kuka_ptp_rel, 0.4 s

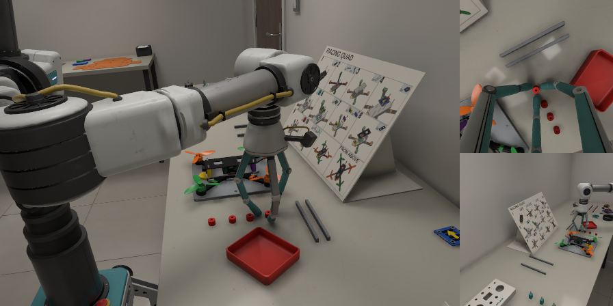R joints 106 58 -94 94 -87 91 1, 580 -280 12, 1 0 -100, -82 -57 -1, 22, tips 0 -17 199, 15 8 199, -16 10 199. Torso joints 211. Base. Camera 468 -860 428, 7 90 -42, 99 -11 -8

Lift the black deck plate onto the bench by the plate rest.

PTP_REL {A1 1.44, A2 -0.15, A3 1.04, A4 -0.38, A5 0.91, A6 2.22, A7 -0.14}
GRIP(23.0)
SET_thumb({thumb_x 0.0, thumb_y -1.0, thumb_z 0.0})
SET_middle({middle_x 0.4, middle_y -1.0, middle_z 0.5})
